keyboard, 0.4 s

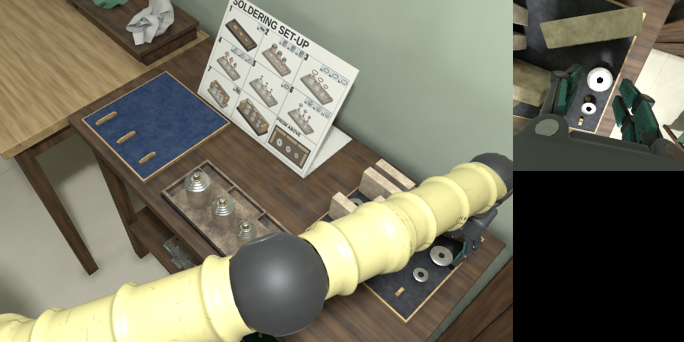R 405 895 495, 0 100 0, 67 0 -74, 60. Camera 977, 0 79 61, 100 0 0

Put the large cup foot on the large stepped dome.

> d1 f21 s3
